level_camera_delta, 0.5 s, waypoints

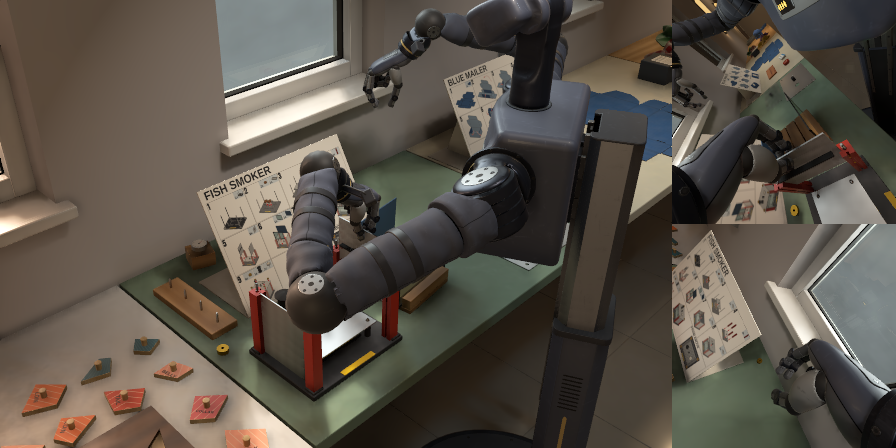R 109 730 1760, 0 100 0, -98 0 18, 22, tips 15 28 125, 24 65 125, 6 66 126, -10 40 66, -22 39 60. L 46 824 1297, 1 100 8, -67 6 -74, 0, tips 15 -40 124, 24 -52 125, 6 -54 125, -10 -43 56, -22 -41 51. Base. Camera 1062, -1 53 85, 100 1 0

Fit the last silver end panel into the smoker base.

R500499500500499500499t499500500i500501500m500500500r500500500l500500499 L500572499500500500500t503484494i497509496m499507497r500500500l500500500 B500500500
